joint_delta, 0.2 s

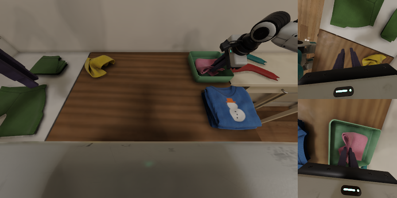R joints 90 62 -92 96 77 -70 -53, 572 -353 45, 38 0 -92, 92 -1 38, 8. L joints 91 79 -63 114 100 -113 -23, 363 391 174, 4 0 -100, 87 50 3, 22. Torso joints 268. Base. Head 0 58. Camera 138 0 422, 53 0 -85, 0 -100 0

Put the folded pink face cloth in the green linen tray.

R495510499516494504508496 B500500500
